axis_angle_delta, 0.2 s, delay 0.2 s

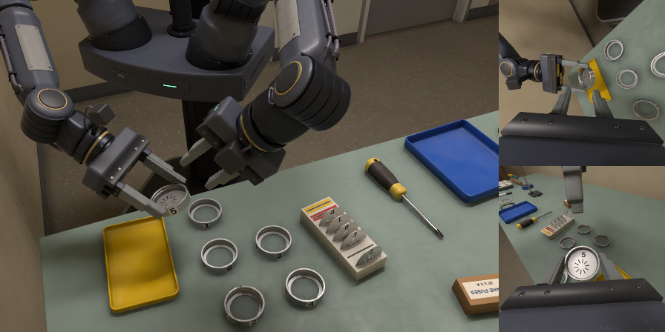R 583 275 949, 0 87 -50, 100 0 0, 63. L 583 340 1026, 0 -68 -73, 0 73 -68, 40. Camera 1033 581 1491, -69 -26 -67, -34 94 -1

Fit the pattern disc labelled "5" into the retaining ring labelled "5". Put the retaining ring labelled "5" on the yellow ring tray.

right position: 1.4 -1.1 -0.8; rotation: -0.73 0.12 -0.67 5.6; gripper: 5.3
left position: 0.0 0.0 0.0
